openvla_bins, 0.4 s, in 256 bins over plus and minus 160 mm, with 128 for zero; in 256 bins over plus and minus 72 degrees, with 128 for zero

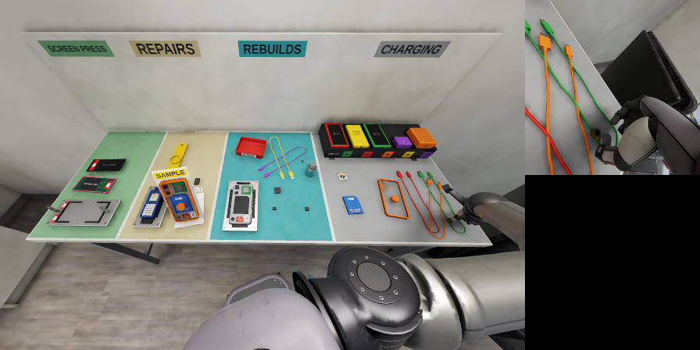R 688 158 621, 1 57 82, 99 -12 8, 9, tips 14 24 91, 15 55 92, 5 36 62, -8 34 55. Base. Head -21 55. Camera 627, 0 -57 -82

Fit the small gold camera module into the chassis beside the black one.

128 131 132 128 128 129 28 128 128 128 128 128 128 128 128 128 128 128 128 128 128 128 128 128
